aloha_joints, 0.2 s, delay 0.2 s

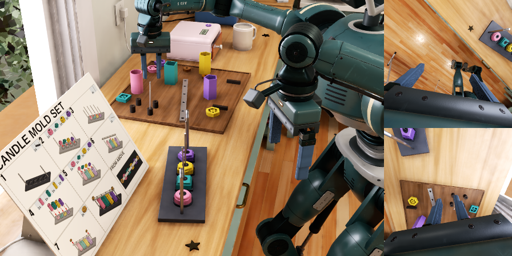R joints 102 48 -90 82 -83 100 -45, 521 -295 176, 0 0 -100, 98 -18 0, 28. L joints 149 63 -124 104 -61 104 -143, 380 336 284, 0 0 -100, 0 -100 0, 110. Torso joints 368. Base. Camera 733 1017 786, -21 -83 -51, -97 24 0
[2.609, 1.095, -2.171, 1.822, -1.067, 1.808, -2.492, 1.00, 1.783, 0.841, -1.570, 1.434, -1.450, 1.744, -0.785, 0.26, 0.368, 0.000, 0.000, 0.000]

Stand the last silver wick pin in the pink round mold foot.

[2.609, 1.095, -2.172, 1.822, -1.068, 1.808, -2.492, 1.00, 1.740, 0.930, -1.576, 1.380, -1.492, 1.714, -0.951, 0.26, 0.368, 0.000, 0.000, 0.000]
